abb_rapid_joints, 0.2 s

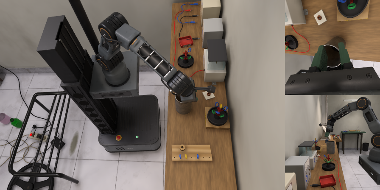R joints 42 21 93 26 63 128, 469 -271 178, 33 23 -91, 1 -97 -24, 29. Torso joints 462. Base. Camera 376 -771 1028, -13 52 -84, 99 1 -15
MoveAbsJ [42.2,21.0,93.2,26.3,62.7,128.2], vmax, fine, tool0;
g_MoveTo 29.0;
Set_torso [461.8];
Set_base [0.0,0.0,0.0];

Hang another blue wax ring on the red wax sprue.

MoveAbsJ [49.6,28.0,86.6,32.1,63.0,119.9], vmax, fine, tool0;
